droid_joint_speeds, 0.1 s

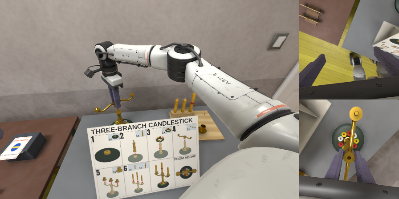R joints 97 20 -102 47 -79 87 115, 629 -220 205, 1 0 -100, 100 1 1, 29. L joints 126 33 -105 87 -60 97 -128, 470 170 384, 0 0 -100, 0 -100 0, 128. Torso joints 375. Base. Head -38 37. Camera 139 -54 598, 63 -49 -60, -61 -79 0

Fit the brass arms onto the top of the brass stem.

[0.00, 0.01, 0.00, -0.01, 0.00, 0.00, -0.02, 1.00, 0.00, 0.00, 0.00, 0.00, 0.00, 0.00, 0.00, 0.00, 0.000, 0.000, 0.000, 0.00, 0.00, 0.00]
